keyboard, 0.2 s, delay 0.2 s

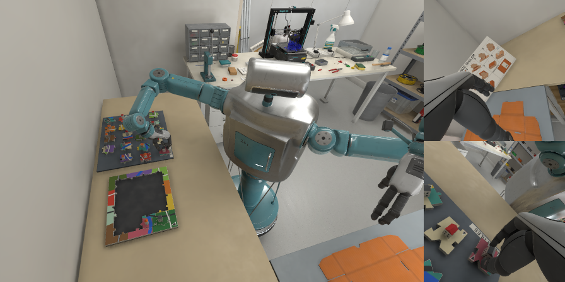R -202 742 744, 0 100 0, 92 0 38, 13, tips 15 27 125, 15 67 125, 6 43 74. L 455 451 292, 0 100 0, 59 0 81, 96, tips 15 12 123, 21 -106 124, 4 -106 125. Base. Camera 1578, 3 68 74, 100 -5 0

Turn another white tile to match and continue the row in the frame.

R> f1 x4 thumb 0 5 -1 index 1 -2 0
